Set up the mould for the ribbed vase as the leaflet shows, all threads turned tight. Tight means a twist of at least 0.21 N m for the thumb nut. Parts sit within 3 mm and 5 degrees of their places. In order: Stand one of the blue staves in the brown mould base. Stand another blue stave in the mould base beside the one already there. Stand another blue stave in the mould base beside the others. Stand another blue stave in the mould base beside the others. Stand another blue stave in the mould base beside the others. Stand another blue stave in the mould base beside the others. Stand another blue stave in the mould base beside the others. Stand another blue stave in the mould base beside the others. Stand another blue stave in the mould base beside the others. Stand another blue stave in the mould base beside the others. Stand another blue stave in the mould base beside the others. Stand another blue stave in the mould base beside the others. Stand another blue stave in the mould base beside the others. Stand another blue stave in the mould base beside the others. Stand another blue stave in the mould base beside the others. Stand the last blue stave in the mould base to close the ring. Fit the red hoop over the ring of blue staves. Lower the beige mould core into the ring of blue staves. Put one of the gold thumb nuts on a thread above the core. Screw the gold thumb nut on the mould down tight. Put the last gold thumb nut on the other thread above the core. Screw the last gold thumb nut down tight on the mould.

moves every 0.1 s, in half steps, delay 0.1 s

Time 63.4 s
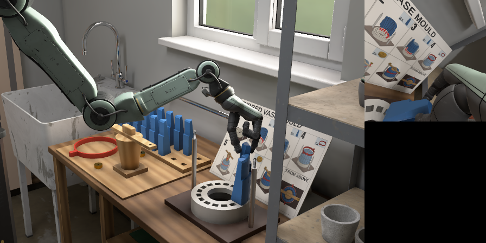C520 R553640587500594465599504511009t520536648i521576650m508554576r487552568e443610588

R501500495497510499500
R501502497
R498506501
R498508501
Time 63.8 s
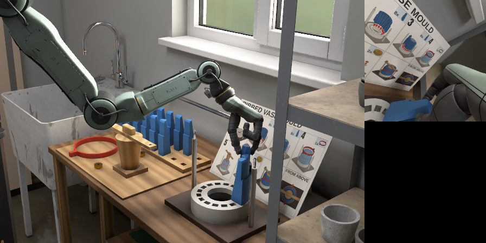C520 R554641586498593464600504505009t520536648i521576650m508554576r487552568e444610588

R500508500
R500508500
R499508498
R499508498
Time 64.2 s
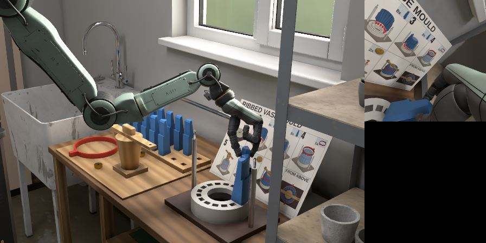C520 R554643586498593464600504505009t520536648i521576650m508554576r487552568e443611588

R498508501
R498506501
Rt503519494
hold
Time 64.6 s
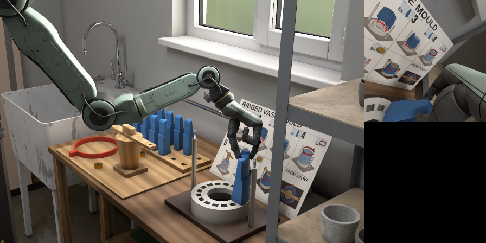C520 R553644586498593464600504505009t520536648i521576650m508554576r487552568e443611588

R500498500
hold
R500504500
R501512502t502514496i502486496
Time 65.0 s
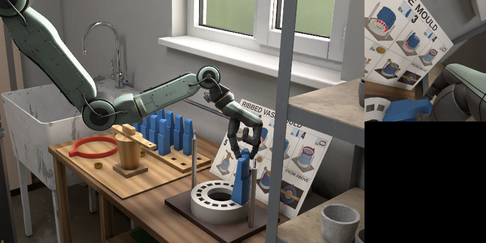C520 R553644586498593464600504505009t520536648i521576650m508554576r487552568e443611588

R501510502t501505499i501495499
R498504501499498498500t500499500i500501500
hold
R498498501500500500500t500499500
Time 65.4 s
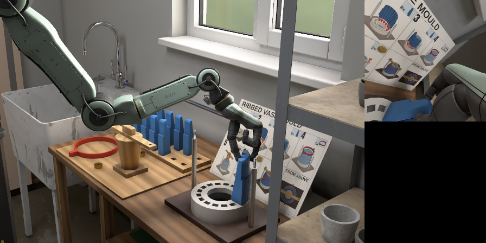C520 R554646586499593464600503506012t520535648i521577650m508554576r487552568e442611588

R500486500i500500499
R500472500t500497500i500502500
R500464500t500494500i499506500m500499504r500498503
R498462504i499506500m500500507r500497507
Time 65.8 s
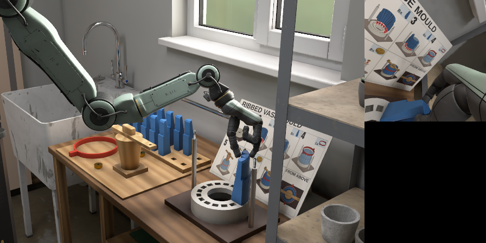C520 R554642586499593464600503506015t520533648i521579650m508554576r487552568e443611588

R492464514504498500500t499496500i499504500m500500507r500497508
R487468529507494500500m499500507r500499507
R477478548512490500500m499500503r500499505
R468488568517486502500m500500503r500500503
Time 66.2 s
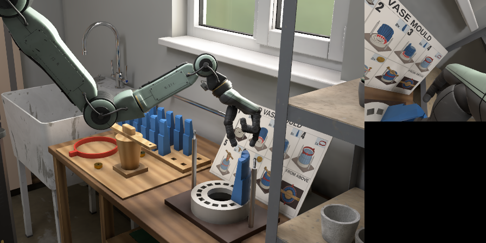C520 R551635591500595467600503509022t519528648i520584650m508553585r487549577e443610589

R460498582520484502500m500500502
R456502591523482503500r500500501
R456506595525482504500m500500502
R456508595525482504500
